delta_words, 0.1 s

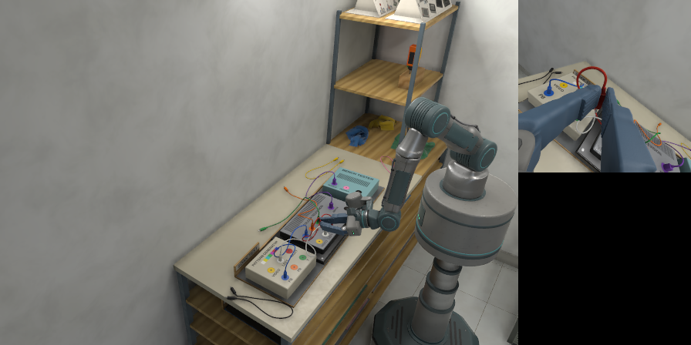R 221 1068 1275, -90 32 30, 25 -19 95, 8. Base. Camera 1325, -1 55 83, 100 2 0

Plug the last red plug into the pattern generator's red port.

R left 8 down 46 near 18 tipnear 4 cw 11 tipleft 8 close 2 B500500500
